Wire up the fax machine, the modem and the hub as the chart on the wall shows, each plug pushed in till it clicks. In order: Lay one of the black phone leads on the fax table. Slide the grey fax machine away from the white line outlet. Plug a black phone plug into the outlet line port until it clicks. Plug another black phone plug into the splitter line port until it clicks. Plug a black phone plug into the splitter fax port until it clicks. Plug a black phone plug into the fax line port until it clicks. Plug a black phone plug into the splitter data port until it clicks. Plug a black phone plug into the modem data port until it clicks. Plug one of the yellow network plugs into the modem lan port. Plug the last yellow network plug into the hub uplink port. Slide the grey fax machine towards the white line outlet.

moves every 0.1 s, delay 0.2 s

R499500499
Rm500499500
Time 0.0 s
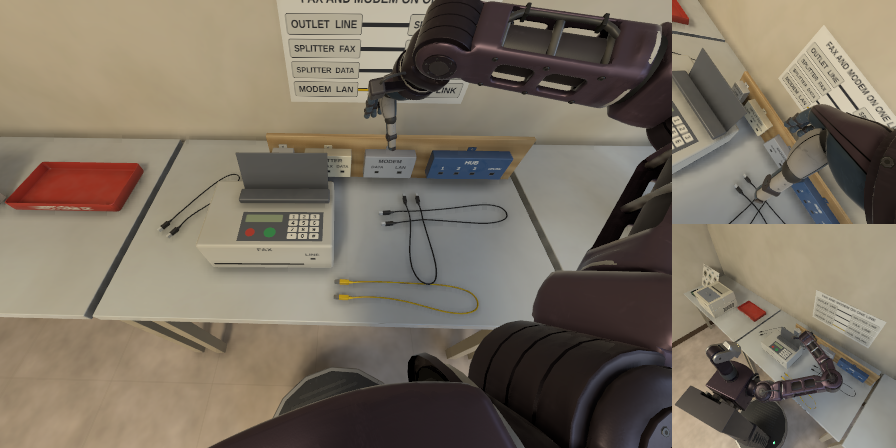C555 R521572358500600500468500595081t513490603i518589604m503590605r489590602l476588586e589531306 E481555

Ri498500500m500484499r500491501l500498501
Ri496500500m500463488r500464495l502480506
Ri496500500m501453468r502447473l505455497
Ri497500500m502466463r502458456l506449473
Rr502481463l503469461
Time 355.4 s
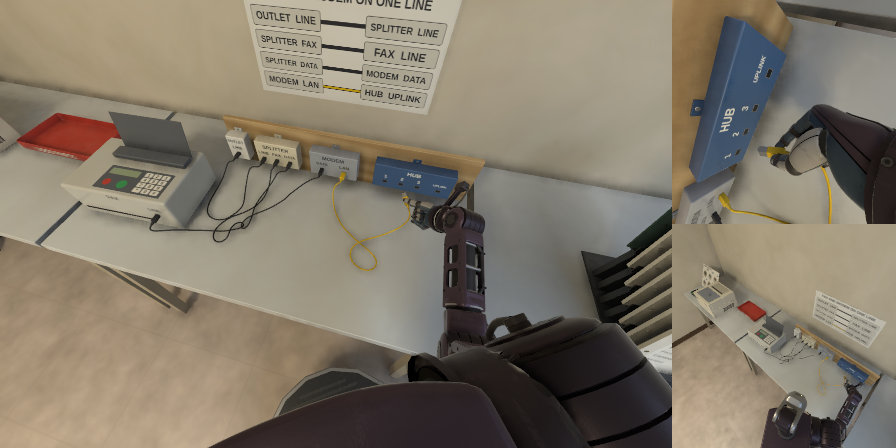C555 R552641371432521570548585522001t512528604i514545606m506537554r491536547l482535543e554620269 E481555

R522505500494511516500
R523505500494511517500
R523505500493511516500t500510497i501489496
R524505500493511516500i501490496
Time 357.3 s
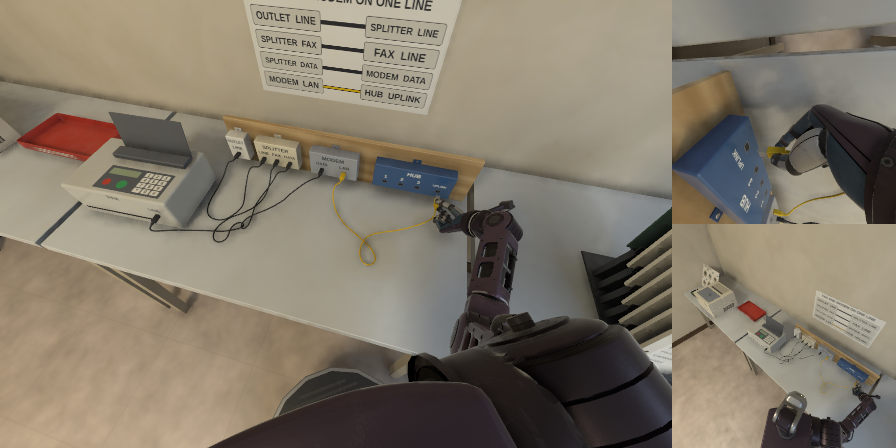C555 R572645372452507587502600493001t512528604i514546606m506537554r491536547l482535543e560616275 E481555

R502498511492501502500e511490515
R502498511492501502500e514489514
R502499508e513491510
R501499505e509494506
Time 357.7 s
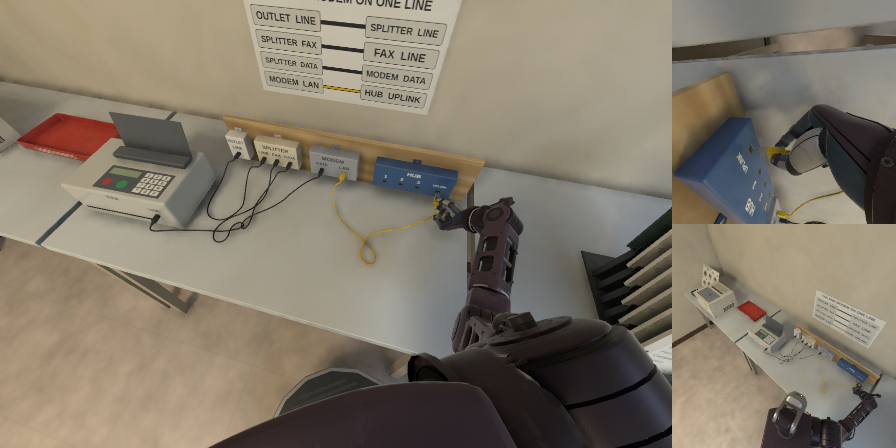C555 R573645374452511587499599487001t512528604i514546606m506537554r491536547l482535543e562614278 E481555

R500499504499500500500
R500499503
R500499503
R500499502
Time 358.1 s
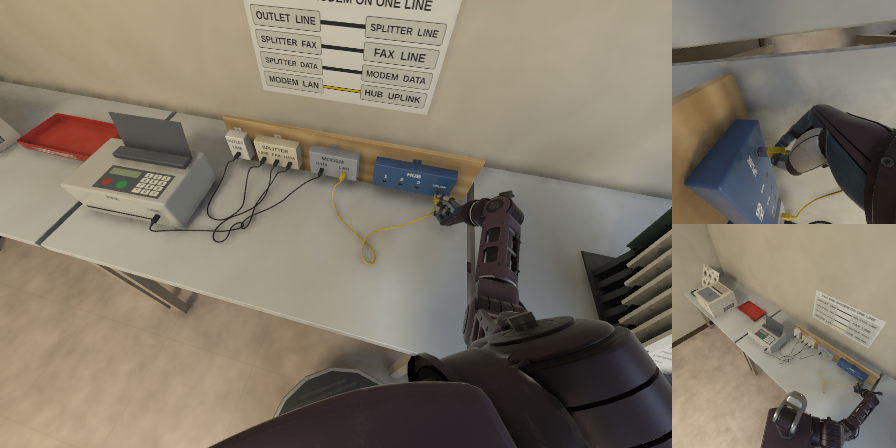C555 R574645377453515587498598483001t512528604i514546606m506537554r491536547l482535543e566612281 E481555

R500499502t503509498
Rt503511497i501487495
Rt504512496i502485494m500501499
Rt504514495i503484493
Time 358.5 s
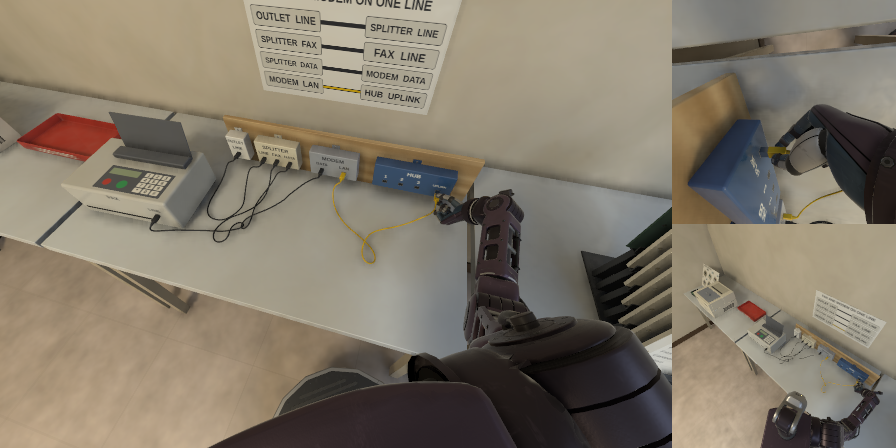C555 R574645378453515587498598482000t511529604i514546606m506537554r491536547l482535543e566611282 E481555

Rt504516494i503483493l500500499
Rt504518494i503481492
Rt503518494i503480491
hold
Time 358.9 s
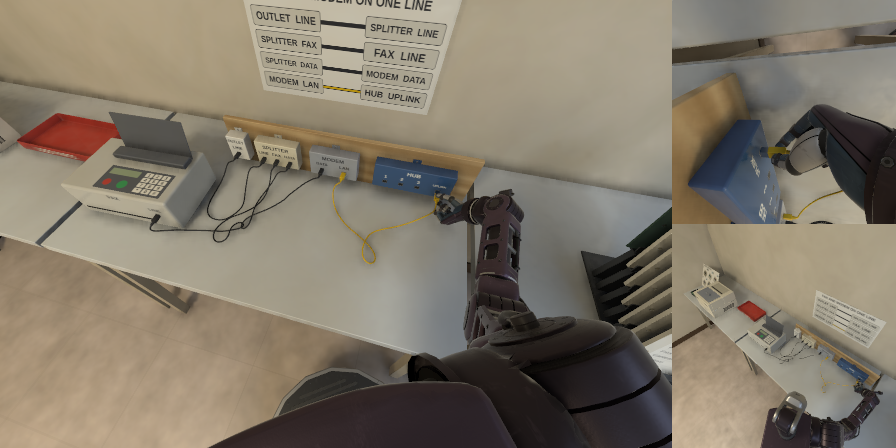C555 R574645378453515587498598482000t511529604i514546606m506538553r491536547l482535543e566611282 E481555

R500499502t503518493i503479490
R500498504499500500500
R501497506498500500500
R501497507498500501500
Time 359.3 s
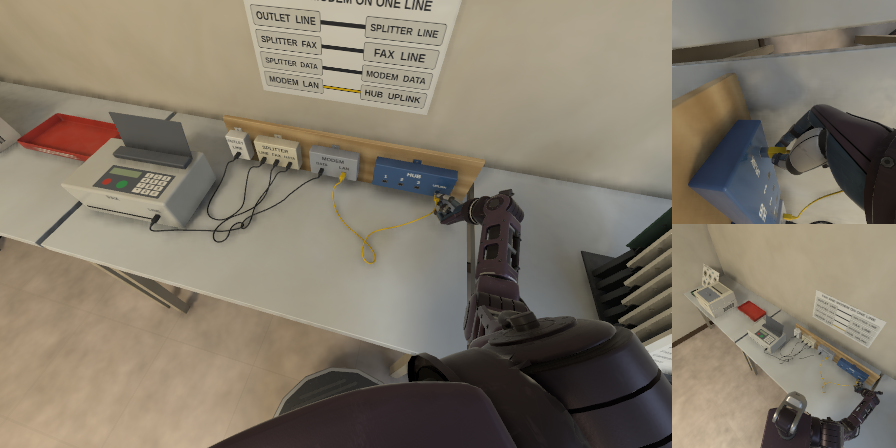C555 R574645378453515587498598482000t511529604i514546606m506538553r491536547l481535543e566611282 E481555

R501498507498500501500
R500498506
hold
hold
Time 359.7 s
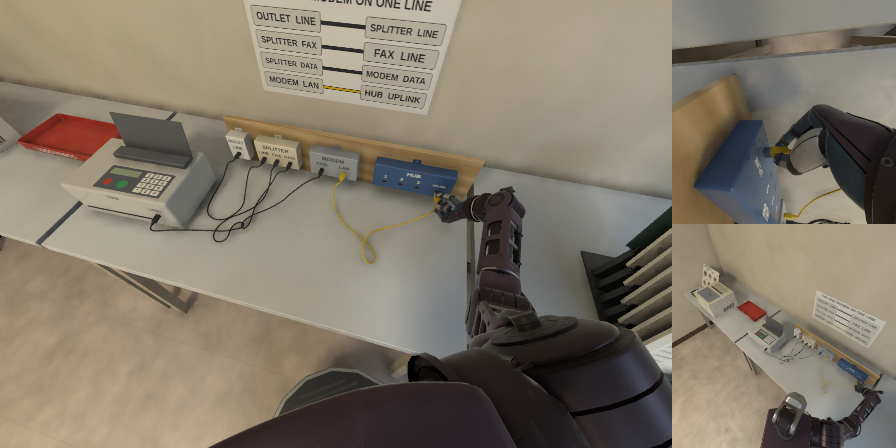C555 R575645379452517586497598479000t509531603i514547606m506538553r491536547l481535543e567610285 E481555

hold
R498498506500501499500e504497502
R498498506499501500500e506496502
R498498506e507495503
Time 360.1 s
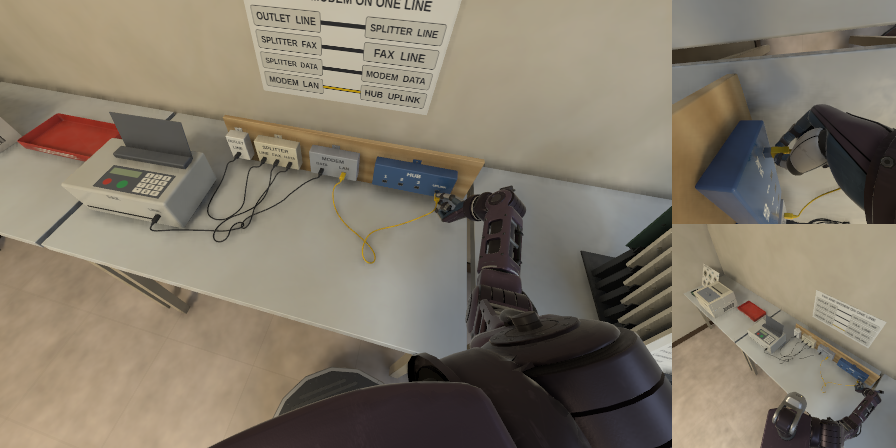C555 R575645379452518586497598478000t508531603i514547606m506538553r491536547l481535543e567610285 E481555

R498499506
hold
hold
R498500505502506498500
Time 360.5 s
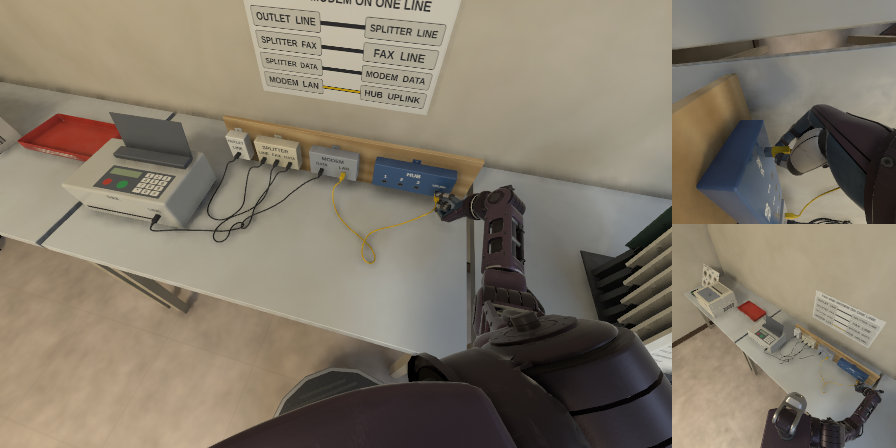C555 R574645379453519586497597477000t508532603i514547606m506538553r491536547l481535543e569609285 E481555

R497500504503513497500
R496500503505518497500
R497499503506519497500t506515495i503479491
R498500503506519497500
R498499503506519496500
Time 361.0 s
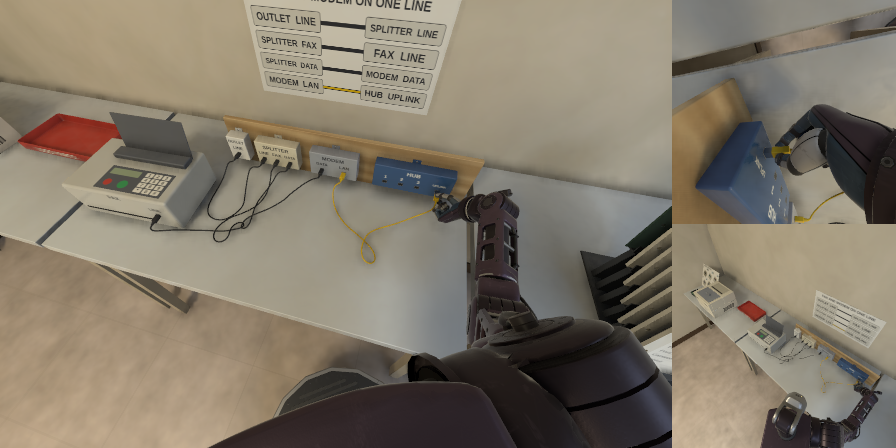C555 R574645379464517592496598480000t508532603i514547606m506538553r491536547l481535543e566612281 E481555

R498499503505519496500e469512495
R498499503505519496500e462511499
R498499503506520497500
R499499503506518497500
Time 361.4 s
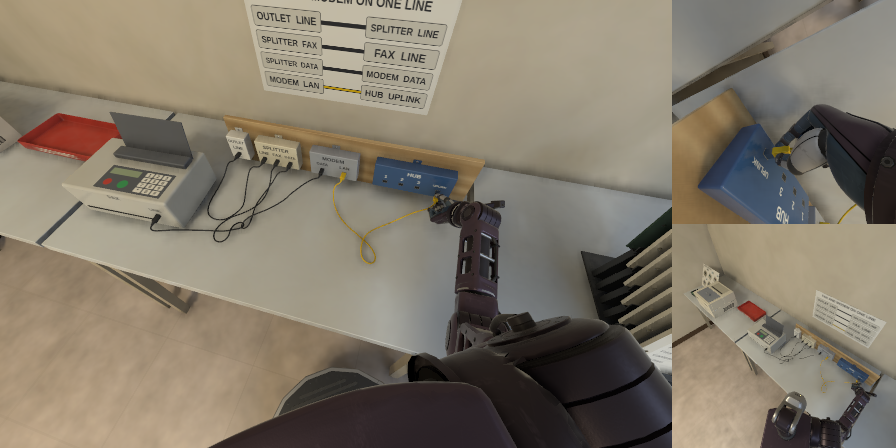C555 R574645379484513598497599487000t507532603i514547606m506538553r491536547l481535542e557617276 E481555

R500498502504513498500
hold
hold
R503498502501501499500
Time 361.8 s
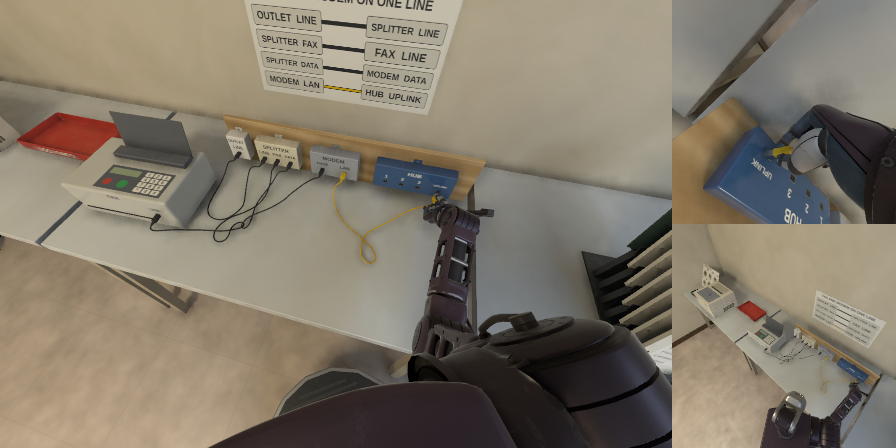C555 R574645379508507599498600493000t506532603i514546606m506538553r491536547l481535542e545620276 E481555

hold
hold
hold
hold
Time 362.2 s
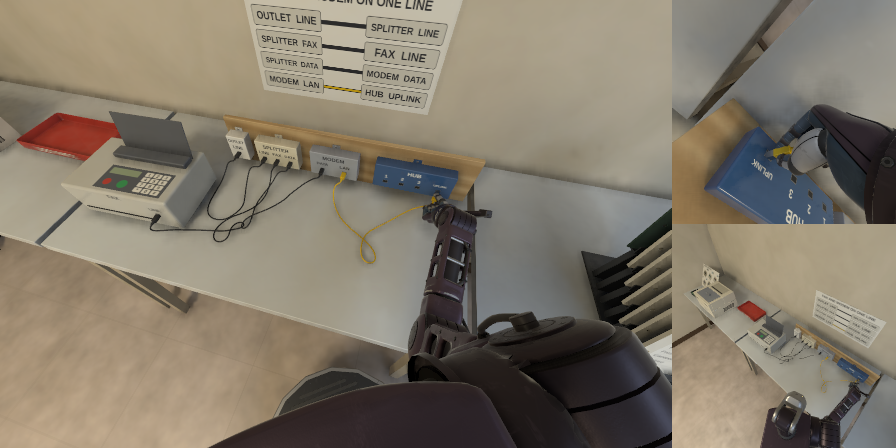C555 R574645379509506599498600494000t505532603i514546606m506538553r491536547l481535542e544620276 E481555

hold
hold
hold
R500498501t509513496i503481492
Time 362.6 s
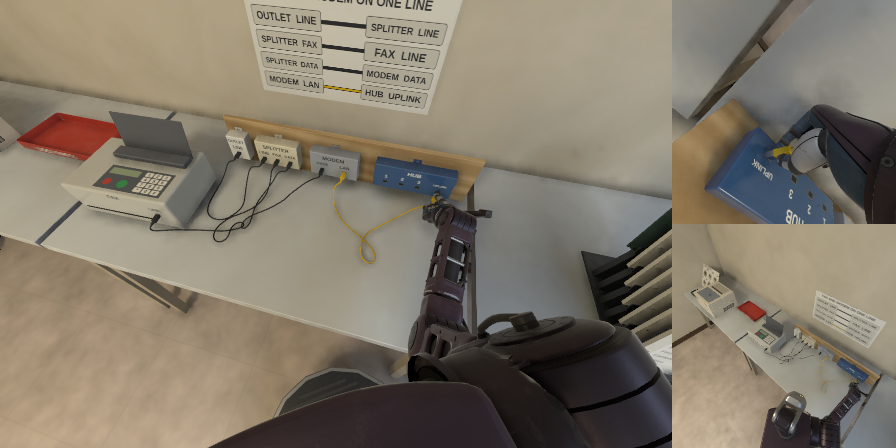C555 R574645379510506599498600494000t505532603i514546606m506538553r491536547l481535542e544620276 E481555

R499499499t509512496
R498499497t509512497i503482493
R497499494t508511497i503483493
R496498492t508510498i503486495
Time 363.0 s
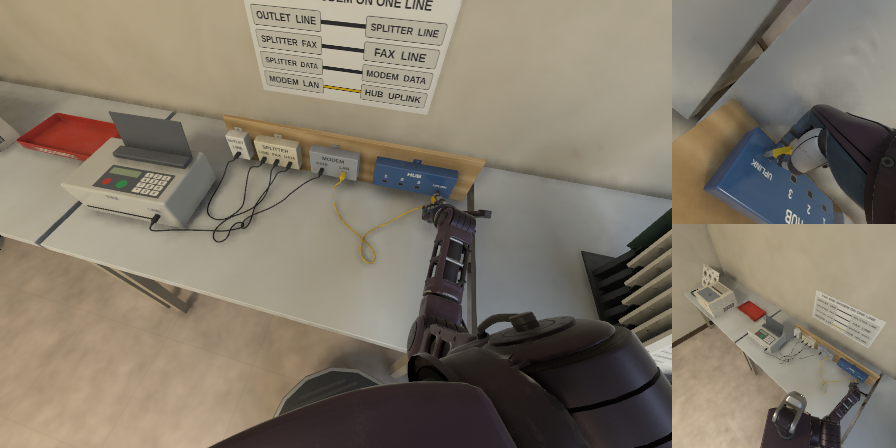C555 R574645379510506599498600494000t505531603i513546606m506538553r491536547l481535542e543620275 E481555

R496499491t507507499i501490497
R497499493t506506499i499492497m500499501r500500501l501500501
R498500495t506507499m500499502l501500502
Rr500499502
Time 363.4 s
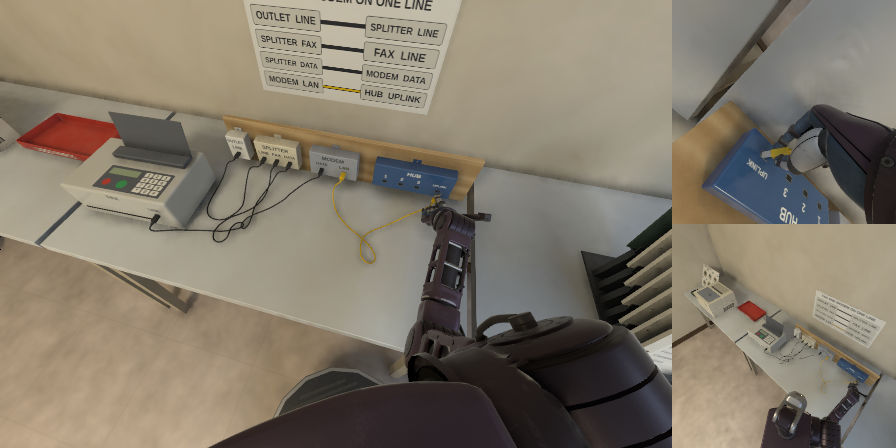C555 R573645376510506599499600494000t507529604i515545606m506538553r491536547l481535542e542621273 E481555

Rm500500502
hold
hold
Rt502505499i501496499
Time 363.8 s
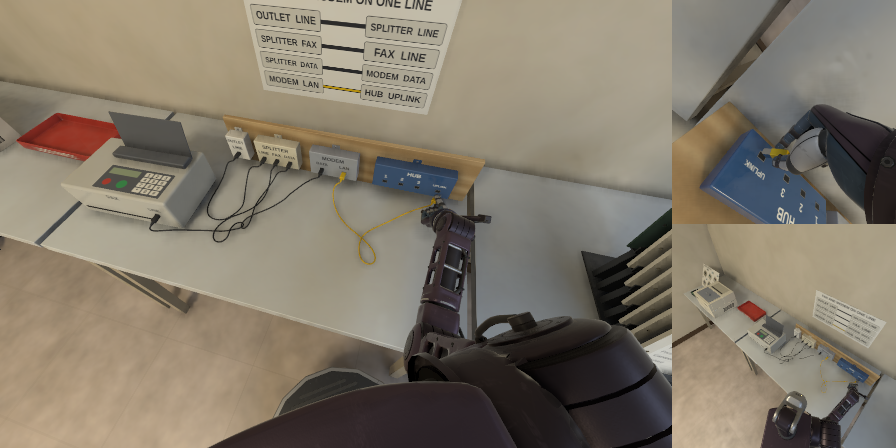C555 R572645375510506599499600494001t509527605i514545606m506537555r491535549l482535544e541621272 E481555

Rt499500500i500499500m500500499
Rt500498500i500501500
hold
Rt501500500
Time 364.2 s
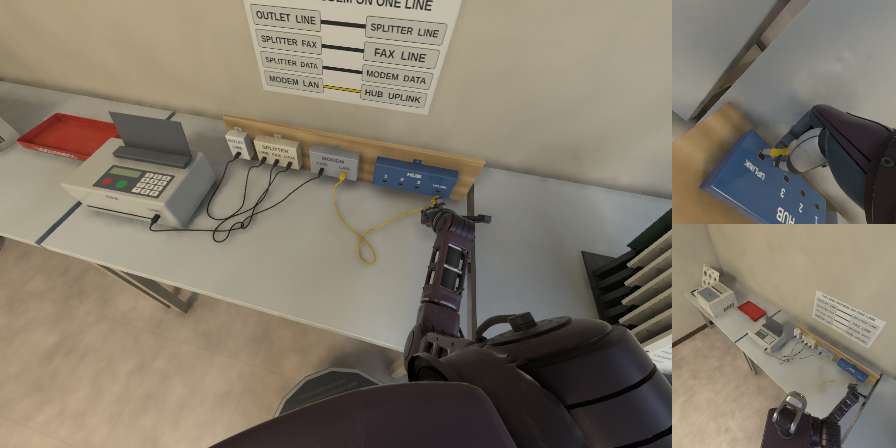C555 R572645375510506599499600494003t508526605i514546606m506537555r491535549l482535544e541621272 E481555

hold
Ri499503500
Rt505506499i499500500m500499505r500499504l500499504
Rt505511498i501493498m500499507r500499505l500498505
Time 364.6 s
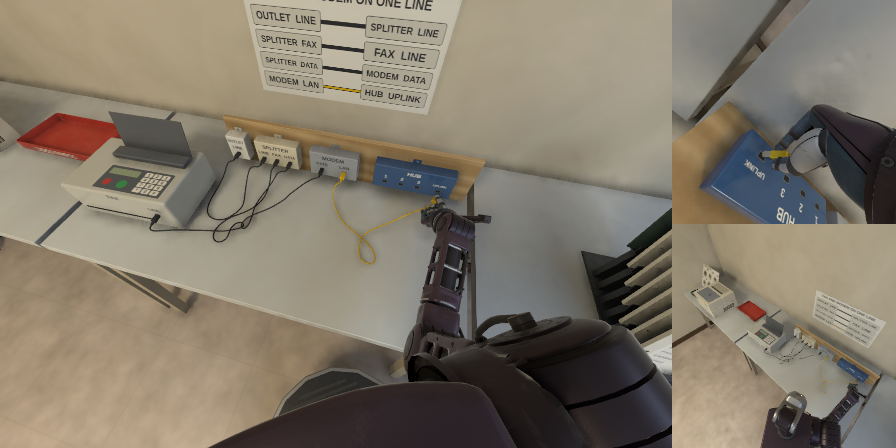C555 R572645375510506599499600494004t508524605i514544606m506537555r491535549l482535544e541621272 E481555

Ri501491497m500500503r500500502l500499502
Rt502509498m500500499r500500499l500500499
Rr500500498
Rm500500498r500500498l501501498
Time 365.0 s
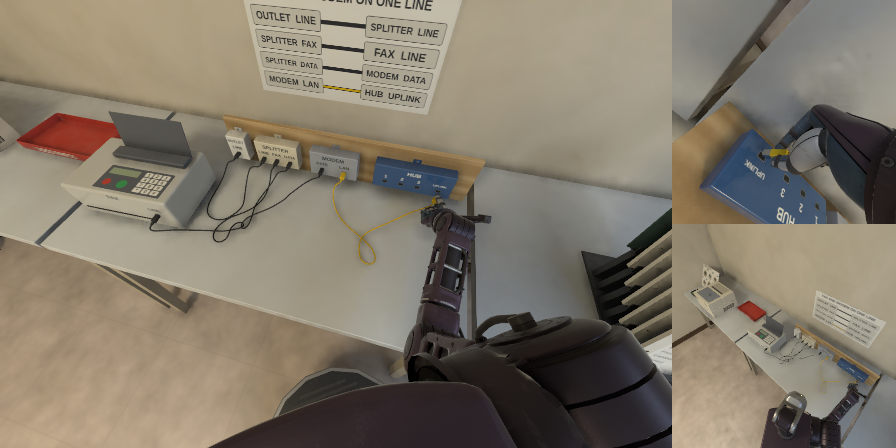C555 R572645375510506599499600494001t510526605i514544606m506537560r491534553l482533548e541621272 E481555

Rt502509498
hold
R499500500500499501500
R500500500502495503500
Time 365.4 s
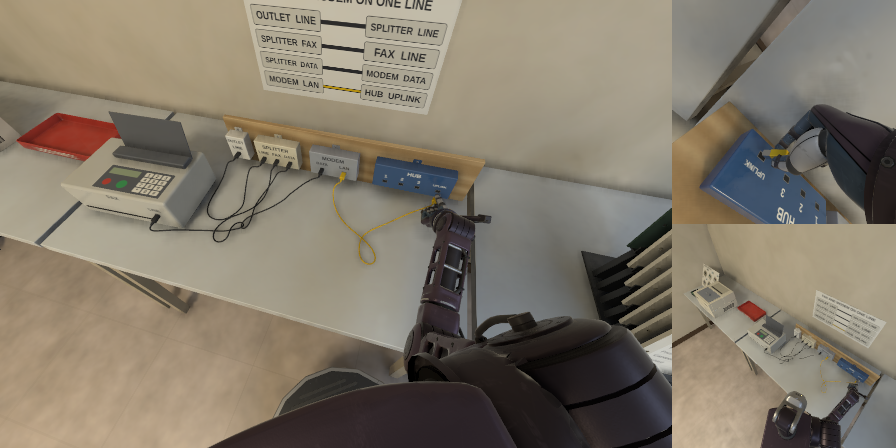C555 R572645375510506599499600494001t509526605i514544606m506537557r492534551l482534546e541621272 E481555

R501501500504491505500
R502501500505489506500
R502501500504488507500t501509498m500500499r500501499
R502501500504488507500i502491497
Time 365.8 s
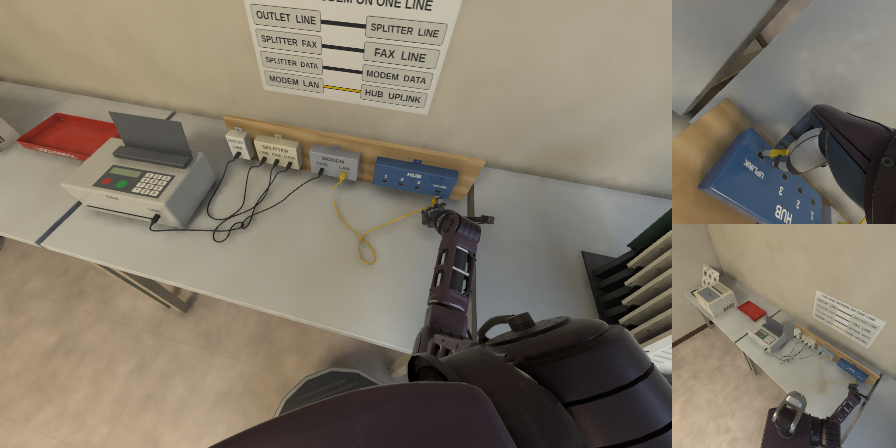C555 R573645376503503600495600497001t509526605i514544606m506537557r492534551l482534546e545621271 E481555

R502502500504487507500
R502502500505488506500
R502501500505489506500
R501500500t506510498i500493498
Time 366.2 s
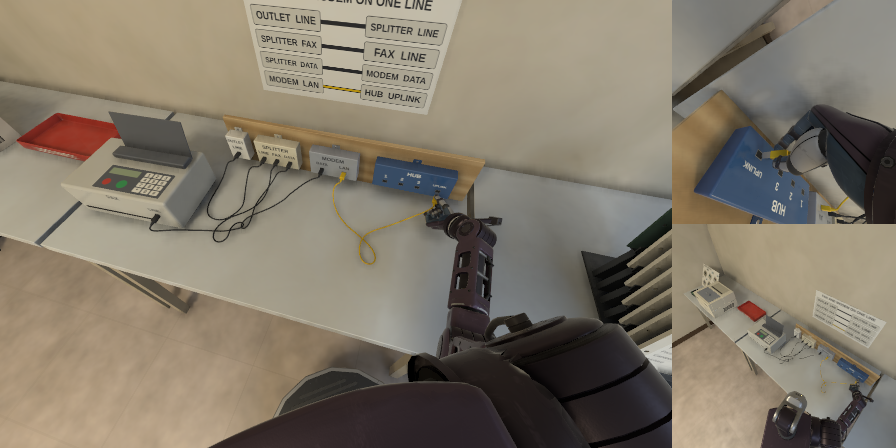C555 R573646376487497599486599501001t507526605i515542605m506537556r492535550l482534546e554620270 E481555

hold
R499499500500499500500
hold
hold
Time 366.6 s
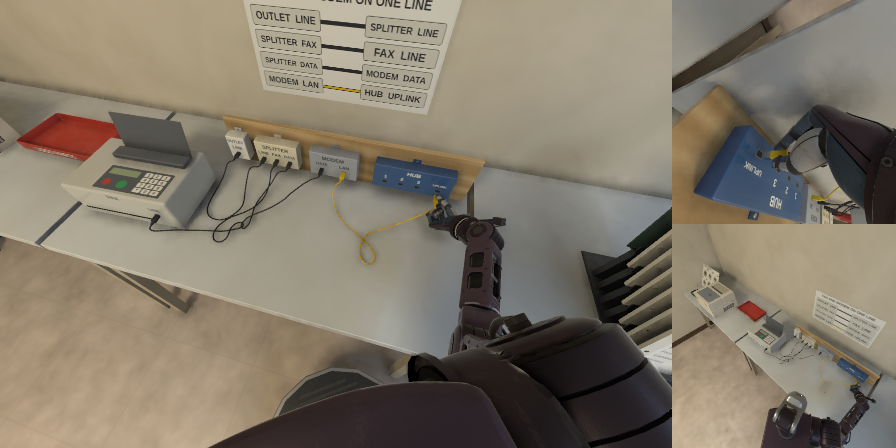C555 R573646376480493598481598503001t508526605i514542605m506537556r492535550l482534546e559618271 E481555

R499497495500499497500
R498493491500499495500
R497483485500497491500
R497472482500496487500
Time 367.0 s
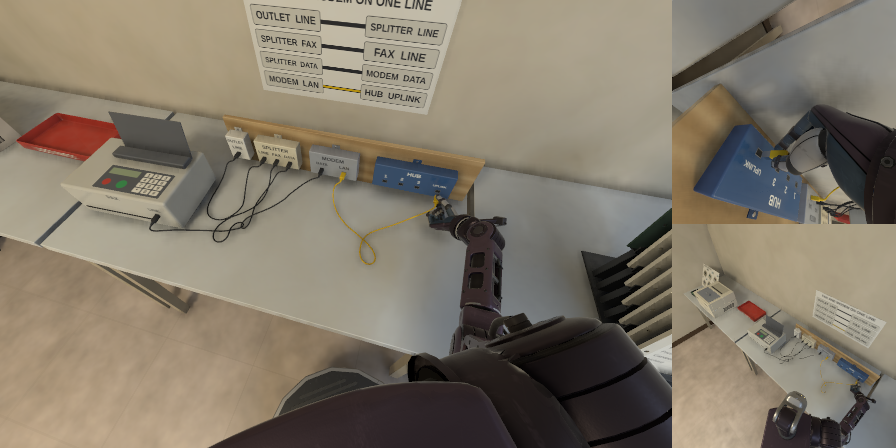C555 R573646376479493598482598503001t509526605i514543605m506537556r492535550l482534546e559618270 E481555

R498463481500495483500e513499478
R500459482500494481500t504512497i501492497
R501461484501494480500t504513497i502490497m500501499r500500499l500500499
R501467486501493479500t504515496i502489496m500501498r500500498l500500498
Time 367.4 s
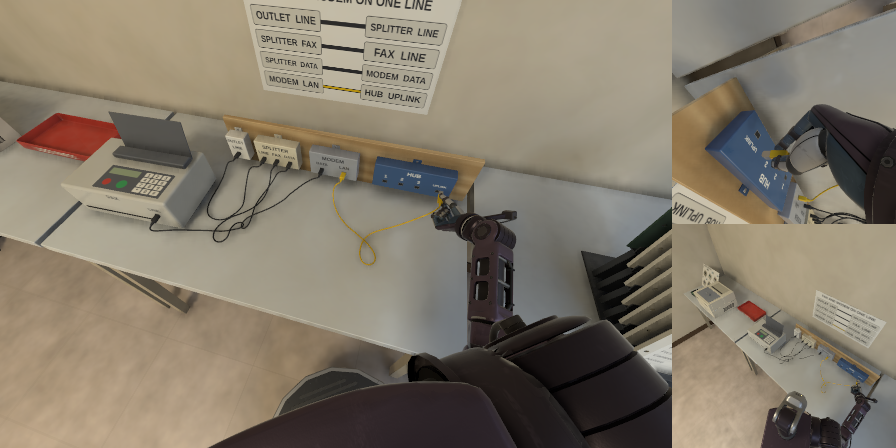C555 R572635369473498596500600502001t509526605i514543605m506537556r492535550l482534546e561619263 E481555

R501474488500493479500t504516495i502488495
R501478489500493479500t505517495i502487494m500500498r500501498l500501499
R501482490500493479500t504512497i501490496l500501499
R501486491501494479500t504509498i501492497
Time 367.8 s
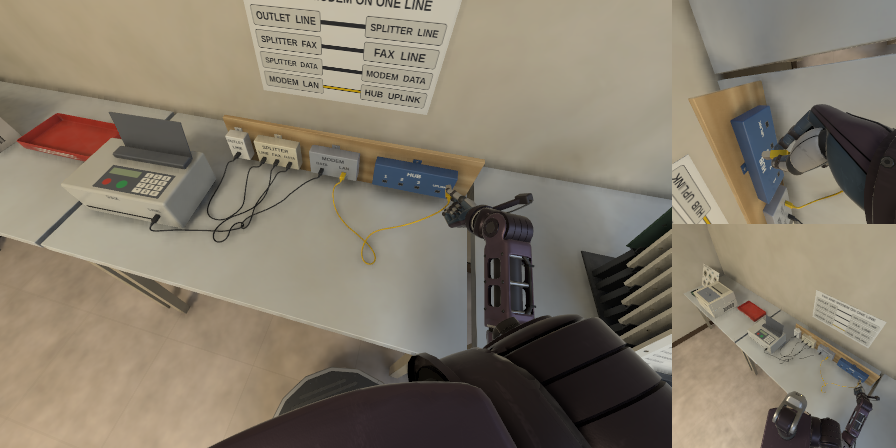C555 R573624363465507594527596503001t509527605i514543605m506538554r492535548l482534544e567617258 E481555

R502489492500494479500m500500501r500500501l500499501
R501492492500493479500m500500502r500499502e515493491
R501496492500493479500e515492491
R501499492501493479500
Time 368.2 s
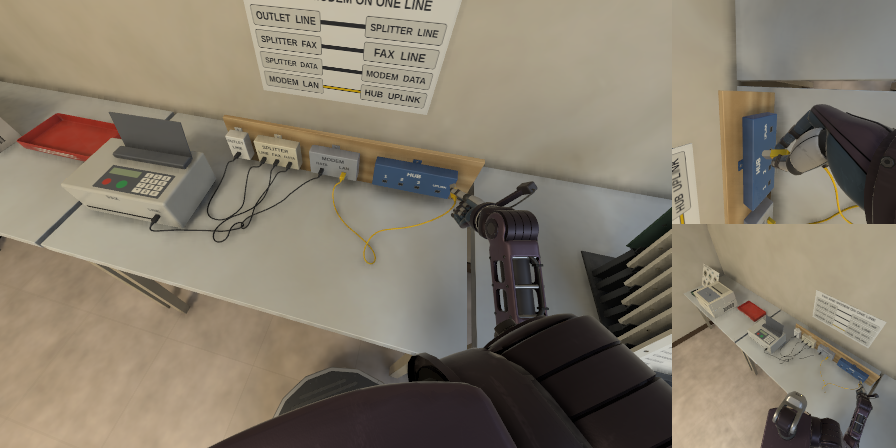C555 R574619360461517591552585507002t509527605i514544606m506537554r492536548l482535544e572615255 E481555

R501502492501494479500
R501504492500494479500
R501508492500494479500
R501511493500493479500
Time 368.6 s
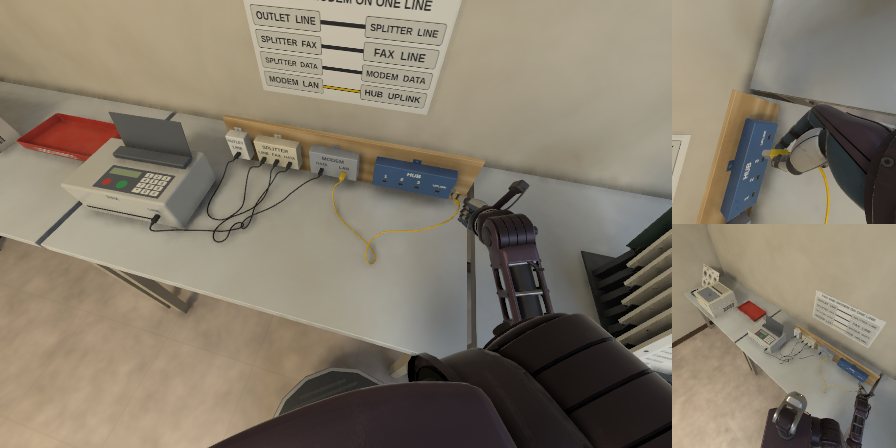C555 R574619357459526587570571512002t509526605i514544606m506537555r492535549l482534544e576613252 E481555

R502516493500494479500e504497488
R501519493500494479500
R501524492500494479500
R501530492500494479500t503510497i502489496l501500501
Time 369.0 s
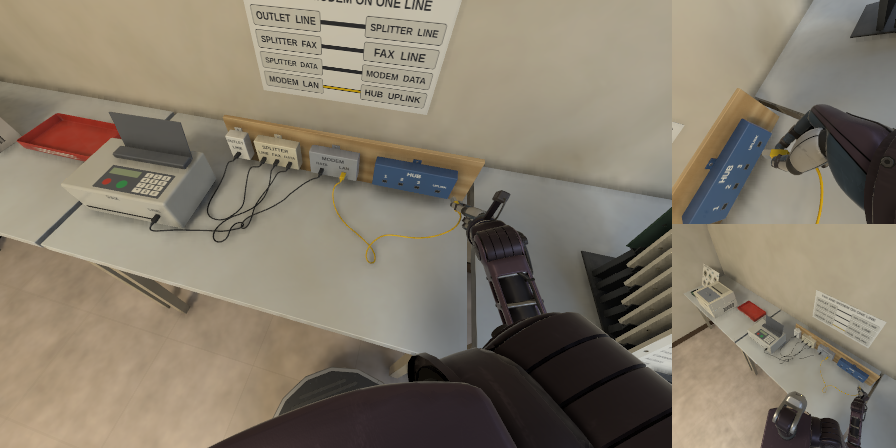C555 R575624354461539584587546519002t509526605i514544606m506537555r492535549l482534544e578612247 E481555

R502538492500494479500t503512497i502488496l501500500
R502545492500494480500t503513497i503487495m500500499r500501499e485507489
R502546492500494482500t503514496i503486494m500500498l500501499
R500542494500495486500t503517495r500501498
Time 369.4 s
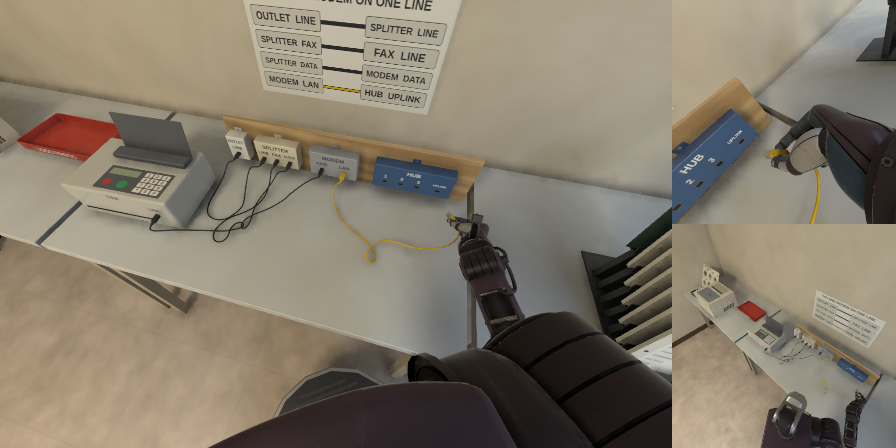C555 R576637351467549581594521526002t509526605i514543605m506537555r492535549l482534545e575613243 E481555

R499534496500497490500t506517495l500501499
R499526498500498492500t508518495m500500499
R500516499500499494500t509518495l500500499
R500510499t509517496i501492497
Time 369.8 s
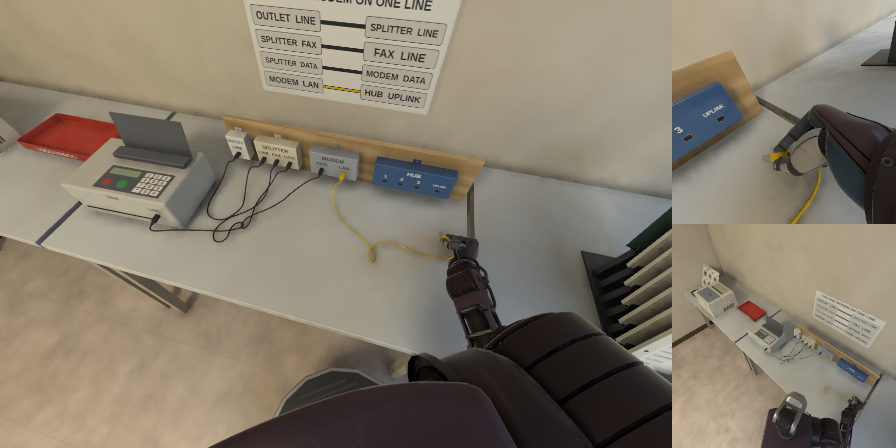C555 R577652349471554579595504532001t506525605i515539604m506537553r492536548l482535543e568616240 E481555

R499505499499500498500t509513498i501496499
R499502500t507513498i501494498m500500501r500500501l500499501
Rt505514497m500500502r500499501
Rt504515496i501490496
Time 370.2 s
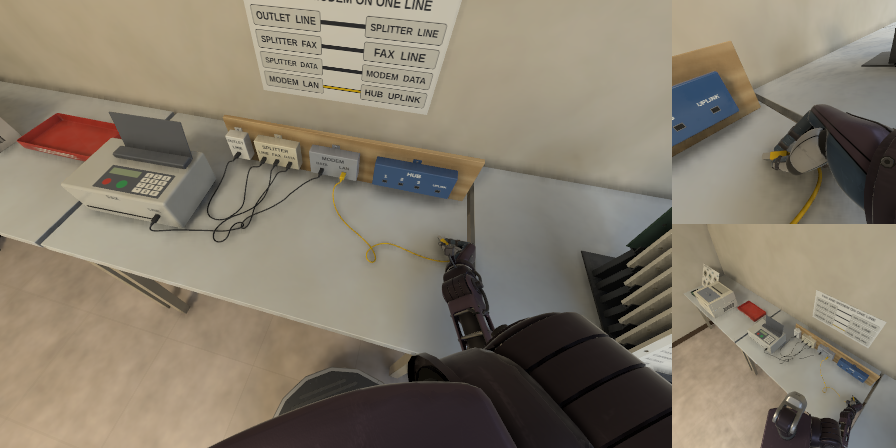C555 R577656348473556578594500533002t509525605i514542605m506537553r492536547l482535543e564618241 E481555

Rt504516496i502489496
Ri502488495m500500499r499501500l500501500
Rr499501499
Rt505514496
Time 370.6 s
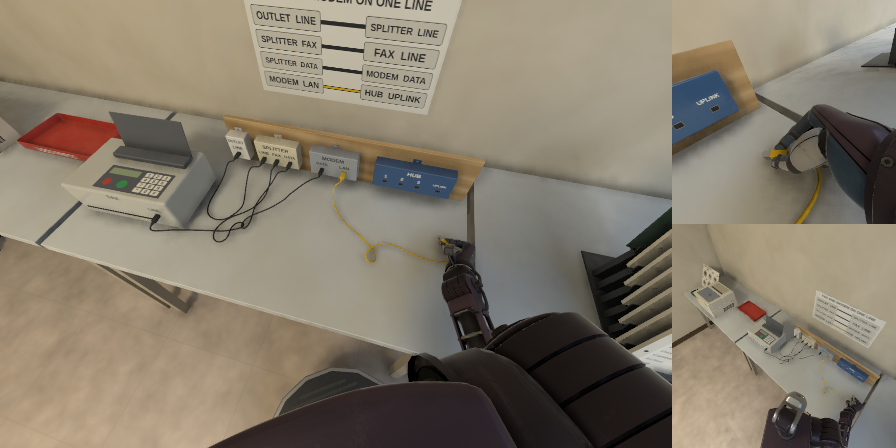C555 R577656348473556578594500533001t509526605i514543605m506537555r492535548l482534544e564618241 E481555

hold
hold
Rt502507499i501494498
Rt499500500i500499500
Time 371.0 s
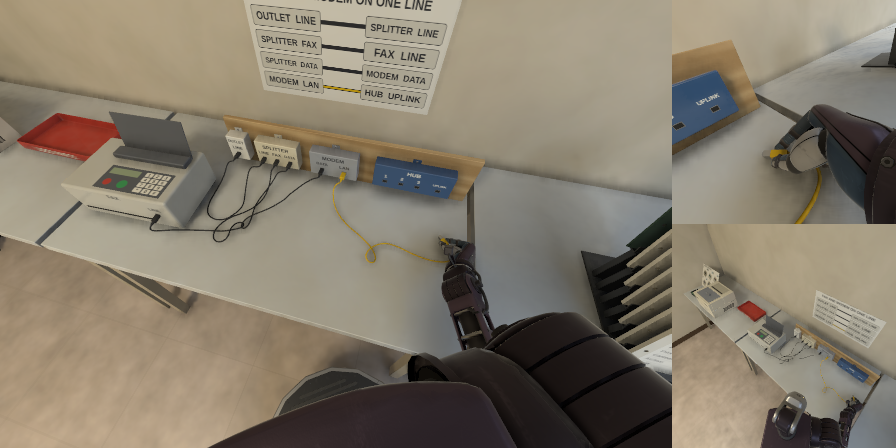C555 R577656348473556578594500533001t509527605i514543606m506537554r491536548l482535543e564618241 E481555

Rt500498500i500502500
Rt500496500i499504500
Rt502492499i499512499m500500502r500500501l500500501
Rt503491499i499515499r500498503l500500503
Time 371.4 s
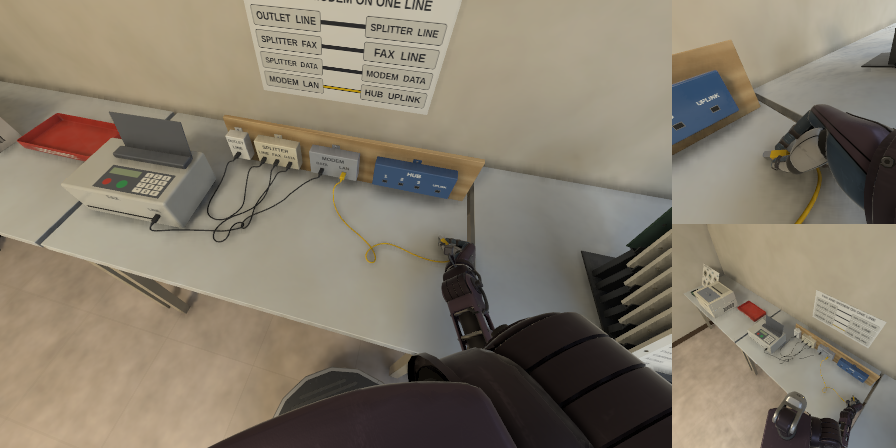C555 R577656348473556578594500533004t508524606i514545606m506537554r491536548l482535543e564618241 E481555

Rt503497499i499511500m500499506r500499503l500499504
Rt502501499m500500504r500499505l501497506
Ri500500501m500500505l500498507
Rt501502500i500499500m500500502r500499504l500499506
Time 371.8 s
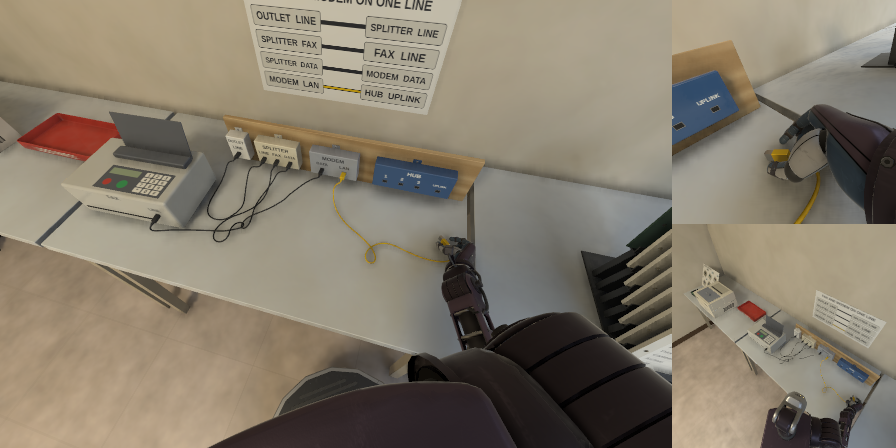C555 R577656349473556578594500533018t511517605i513559605m506537558r491535551l482534546e564618241 E481555

R500498500m500500502r500500502l500501505
R500493500m499500502r500500501
R502486496498499499500l500501501
R503481490495499498500m500500501l500501499e524487491
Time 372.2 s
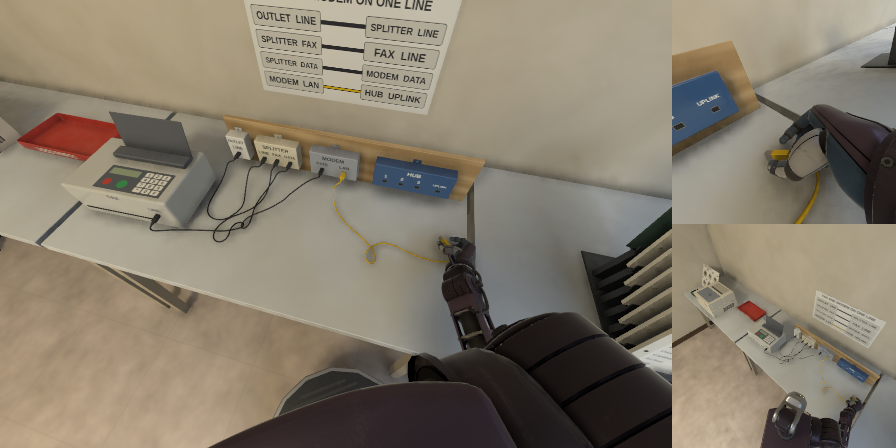C555 R577655348473556578594500533015t512520604i513558605m506537561r491534555l482532553e565618241 E481555

R504482485492499497500l500501498e528484490
R504488483491500497500l500500499e524485491
R504495485492500497500l500500499
R503498488493500497500l500500499
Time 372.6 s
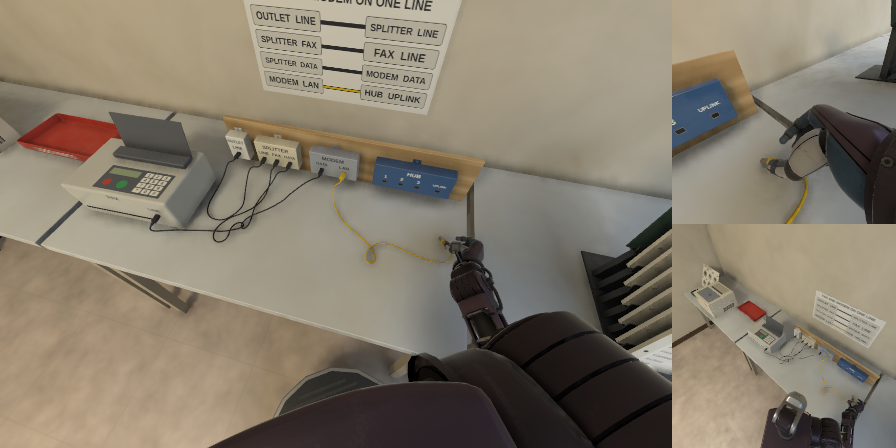C555 R579649344474562574594500534015t512520604i513559605m505537562r491534555l482534552e571614238 E481555

R502499493
R501500496498500499500
R500500499499500500500
hold
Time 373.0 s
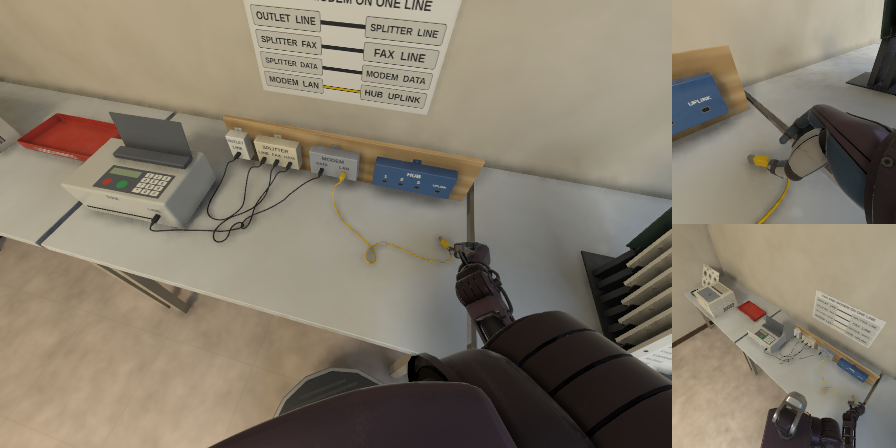C555 R580649340476569569594500533015t512520604i513559605m506537562r491534555l482534551e576610236 E481555

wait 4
R499499501
hold
hold
hold
R497502504500499499500
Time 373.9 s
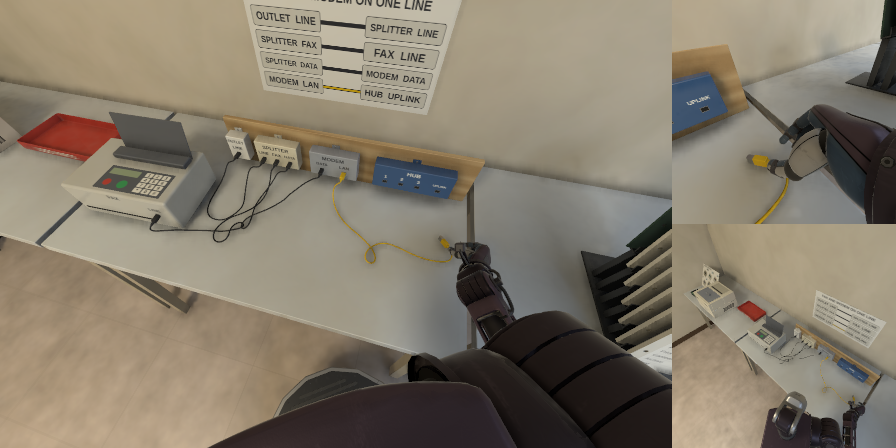C555 R580649340476569568594500533015t512520604i513559605m506537562r491534555l482534551e577610236 E481555

R495504509500498499500
R493508514500497500500
R492512516499497500500
R493513515499497500500
R495513511
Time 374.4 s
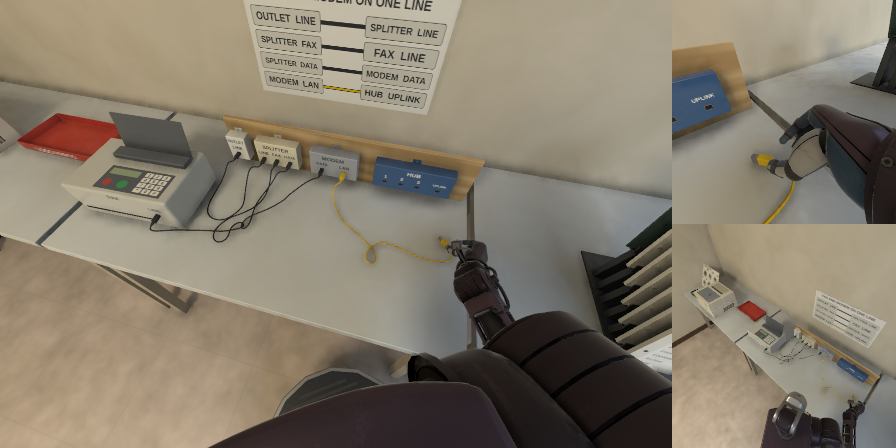C555 R579650343475569568594499535015t512520604i513559605m506537562r491534555l482534551e576611238 E481555

R497511506
R498509502
R499506500
R499504500
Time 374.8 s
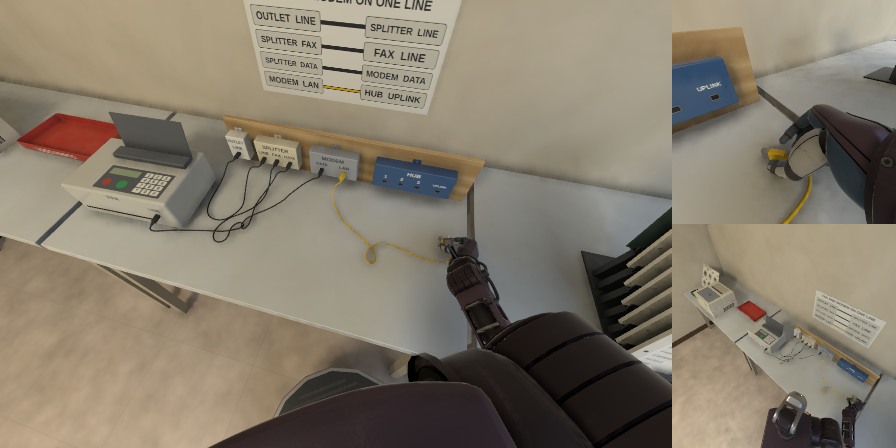C555 R577655347473570566593500538015t512520604i513559605m506537562r491534555l482534551e574613243 E481555

hold
hold
Rt500505500i500495500l501499499
hold
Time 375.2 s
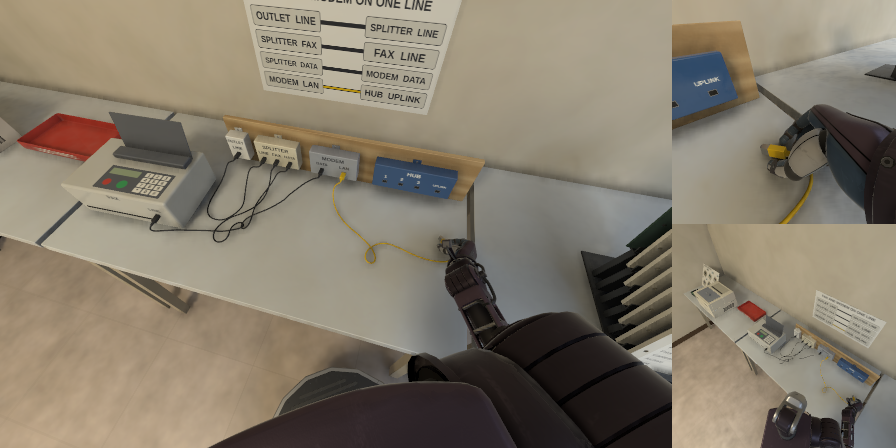C555 R577657347473570566593500538015t513520604i513559605m506537562r491534555l482534551e573614243 E481555

Rt500505500i500494500
Rt500504500i501494500
Rt500504500i501494500
Rt500504500i501494500
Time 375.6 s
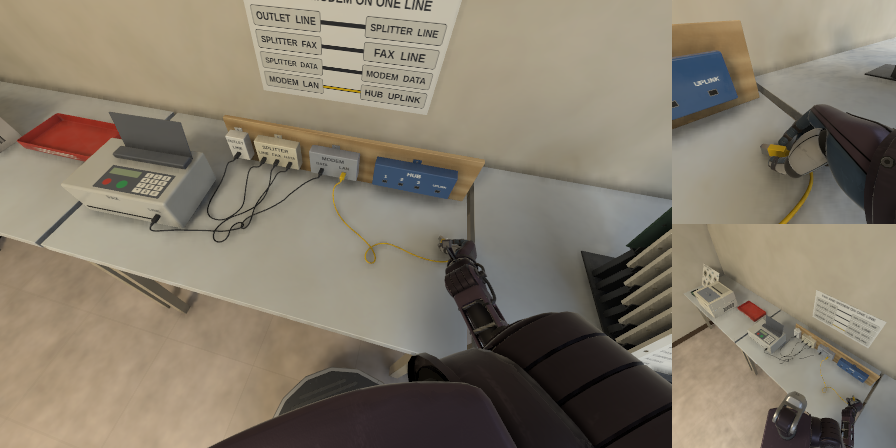C555 R577657347473570566593500538009t513524604i513554606m506537562r491534555l482533550e573614243 E481555

Rt499504500i500494500
Rt499501500i500497500
Rt500507498i501492497m500500499r500500499l500500499
R499500500500499500500t501514495i503486494m500500497r500500497l500500498
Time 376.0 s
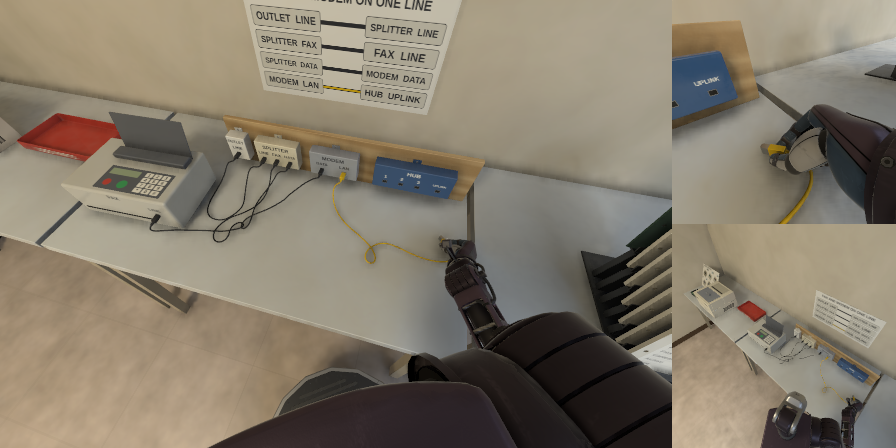C555 R577657347473570566593500538002t513528605i513548606m506537562r491534555l482533550e573614243 E481555

Rt502519492i504483491
Rt501515494i502486494m500500497r500500498l501500498
Rt501509497i502492497m500500497r500500498l501500498
Rt500507498i501493498r500500498
